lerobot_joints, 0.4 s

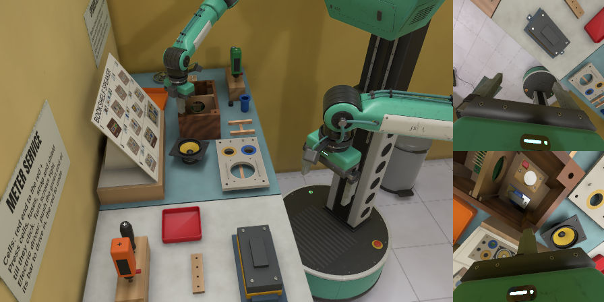R joints 26 53 -50 88 56 -74 13, 520 -413 142, 0 0 -100, -25 97 0, 0. L joints 54 52 -64 105 68 -91 48, 552 290 332, 0 0 -100, 0 -100 0, 110. Torso joints 929. Base. Camera 1097 652 963, -45 -61 -65, -80 60 -1
{"right_j1.pos": 26.0, "right_j2.pos": 52.7, "right_j3.pos": -49.8, "right_j4.pos": 88.3, "right_j5.pos": 55.7, "right_j6.pos": -73.5, "right_j7.pos": 13.0, "right_grip.pos": 0, "left_j1.pos": 53.6, "left_j2.pos": 51.7, "left_j3.pos": -64.3, "left_j4.pos": 105.0, "left_j5.pos": 68.1, "left_j6.pos": -91.4, "left_j7.pos": 48.0, "left_grip.pos": 100, "t1.pos": 929.0, "forward.pos": 0.0, "left.pos": 0.0, "turn_left.pos": 0.0}

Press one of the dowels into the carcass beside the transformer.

{"right_j1.pos": 26.2, "right_j2.pos": 52.9, "right_j3.pos": -49.6, "right_j4.pos": 88.7, "right_j5.pos": 56.0, "right_j6.pos": -74.0, "right_j7.pos": 13.1, "right_grip.pos": 18, "left_j1.pos": 53.5, "left_j2.pos": 51.8, "left_j3.pos": -64.3, "left_j4.pos": 105.2, "left_j5.pos": 68.1, "left_j6.pos": -91.4, "left_j7.pos": 48.1, "left_grip.pos": 100, "t1.pos": 929.7, "forward.pos": 0.0, "left.pos": -0.1, "turn_left.pos": 0.0}
